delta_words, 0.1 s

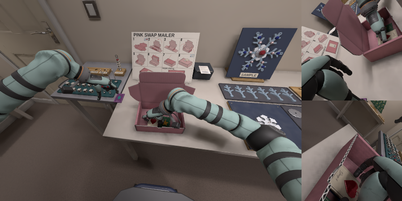R 1 455 246, 0 100 0, -98 0 21, 29, tips 12 12 91, 13 68 92, 5 38 53. L -203 332 323, 1 100 -1, -90 0 -44, 51, tips 13 6 104, 13 -79 104, 5 -36 62. Base. Camera 465, -2 76 65, 100 3 0

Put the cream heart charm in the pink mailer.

R left 1 up 3 away 1 open 3t500498500i500503501m500500501 L left 1 down 6 away 28 cw 10 close 22t500491494i500503494m500500500 B500500500
